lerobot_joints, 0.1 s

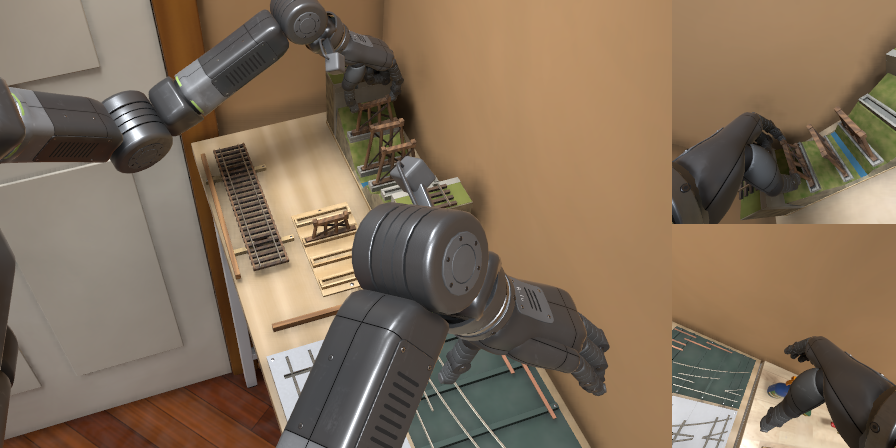R joints 97 34 -73 88 -114 89 -130, 571 -157 361, 0 0 -100, 100 0 0, 96, tips 15 -12 123, 21 106 124, 4 106 125, -13 107 122, -28 104 102. L joints 36 33 8 76 27 -75 -5, 573 495 122, 8 1 -100, -98 -19 -8, 35, tips 15 -12 124, 16 -80 126, 6 -45 62, -10 -43 56, -22 -41 51. Torso joints 383. Base. Camera 365 -481 964, 9 64 -76, 99 -15 -1
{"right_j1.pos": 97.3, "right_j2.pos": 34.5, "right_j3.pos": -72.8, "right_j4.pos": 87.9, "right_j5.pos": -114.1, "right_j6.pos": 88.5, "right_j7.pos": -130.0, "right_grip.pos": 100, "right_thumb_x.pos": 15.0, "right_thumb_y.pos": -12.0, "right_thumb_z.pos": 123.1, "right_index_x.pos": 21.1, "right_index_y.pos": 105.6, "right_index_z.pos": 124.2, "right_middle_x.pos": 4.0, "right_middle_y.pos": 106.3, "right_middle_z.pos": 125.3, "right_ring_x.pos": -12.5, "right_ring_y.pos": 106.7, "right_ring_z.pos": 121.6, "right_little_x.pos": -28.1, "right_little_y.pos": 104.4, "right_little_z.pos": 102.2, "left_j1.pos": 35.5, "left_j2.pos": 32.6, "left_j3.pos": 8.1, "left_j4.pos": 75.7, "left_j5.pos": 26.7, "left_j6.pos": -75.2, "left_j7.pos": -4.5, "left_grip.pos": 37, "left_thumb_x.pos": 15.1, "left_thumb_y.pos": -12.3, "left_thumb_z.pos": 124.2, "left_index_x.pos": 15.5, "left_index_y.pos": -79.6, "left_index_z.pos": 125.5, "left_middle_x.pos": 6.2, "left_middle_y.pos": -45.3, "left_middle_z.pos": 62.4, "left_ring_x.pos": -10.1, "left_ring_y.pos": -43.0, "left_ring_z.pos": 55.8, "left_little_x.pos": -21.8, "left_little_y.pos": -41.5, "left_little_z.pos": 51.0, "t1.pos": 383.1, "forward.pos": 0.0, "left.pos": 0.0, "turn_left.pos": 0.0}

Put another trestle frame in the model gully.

{"right_j1.pos": 97.3, "right_j2.pos": 34.5, "right_j3.pos": -72.8, "right_j4.pos": 87.9, "right_j5.pos": -114.1, "right_j6.pos": 88.5, "right_j7.pos": -130.0, "right_grip.pos": 100, "right_thumb_x.pos": 14.9, "right_thumb_y.pos": -12.0, "right_thumb_z.pos": 123.1, "right_index_x.pos": 21.1, "right_index_y.pos": 105.6, "right_index_z.pos": 124.2, "right_middle_x.pos": 3.9, "right_middle_y.pos": 106.3, "right_middle_z.pos": 125.3, "right_ring_x.pos": -12.6, "right_ring_y.pos": 106.7, "right_ring_z.pos": 121.6, "right_little_x.pos": -28.2, "right_little_y.pos": 104.3, "right_little_z.pos": 102.2, "left_j1.pos": 35.4, "left_j2.pos": 32.7, "left_j3.pos": 8.2, "left_j4.pos": 75.6, "left_j5.pos": 27.0, "left_j6.pos": -75.3, "left_j7.pos": -4.9, "left_grip.pos": 21, "left_thumb_x.pos": 16.0, "left_thumb_y.pos": -30.4, "left_thumb_z.pos": 121.9, "left_index_x.pos": 16.9, "left_index_y.pos": -61.4, "left_index_z.pos": 122.9, "left_middle_x.pos": 6.2, "left_middle_y.pos": -45.3, "left_middle_z.pos": 62.3, "left_ring_x.pos": -10.4, "left_ring_y.pos": -42.4, "left_ring_z.pos": 55.7, "left_little_x.pos": -21.3, "left_little_y.pos": -41.3, "left_little_z.pos": 51.3, "t1.pos": 383.1, "forward.pos": -0.2, "left.pos": 0.2, "turn_left.pos": 0.0}
